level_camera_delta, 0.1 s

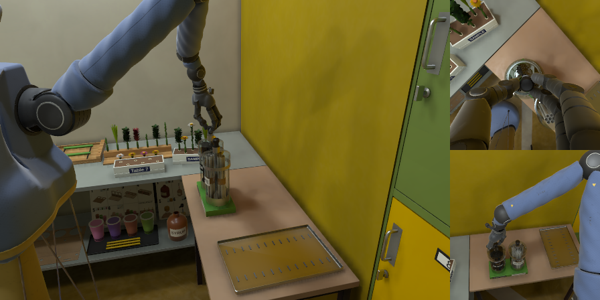R -81 498 1437, 16 97 19, 82 -2 -57, 18, tips 0 -20 176, 15 21 177, -15 20 178. Base. Camera 1603, -1 39 92, 100 2 0

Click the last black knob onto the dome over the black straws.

R499504500500500500485t500515494i500487496m500487495 B500500500
